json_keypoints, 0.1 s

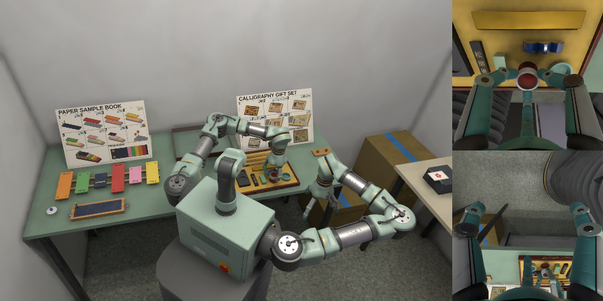R 401 -204 109, 0 0 -100, -32 95 0, 142, tips 0 -82 147, 71 41 147, -71 41 147. L 511 42 57, 0 0 -100, 98 -21 0, 37, tips 0 26 147, 23 -13 147, -23 -14 146. Base. Camera -493 -338 1159, 62 41 -67, 56 -83 1
{"right": {"points": [401.4, -203.3, 229.1, 427.4, -280.3, 109.3, 375.3, -126.8, 109.0], "thumb": [0.0, -81.8, 146.7], "index": [70.7, 40.8, 146.7], "middle": [-70.7, 40.8, 146.7]}, "left": {"points": [511.8, 41.6, 177.4, 539.3, 35.9, 57.3, 483.3, 47.7, 57.6], "thumb": [0.0, 26.5, 146.6], "index": [23.0, -13.1, 146.6], "middle": [-23.3, -13.7, 146.5]}, "base": [0.0, 0.0, 0.000]}

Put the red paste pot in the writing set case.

{"right": {"points": [401.4, -203.2, 229.2, 427.4, -280.2, 109.4, 375.4, -126.7, 109.0]}, "left": {"points": [511.5, 42.4, 171.7, 531.8, 38.0, 51.6, 490.2, 46.8, 51.8], "thumb": [0.0, 21.1, 144.7], "index": [16.1, -9.2, 143.5], "middle": [-16.6, -9.9, 144.5]}, "base": [0.0, 0.1, 0.000]}
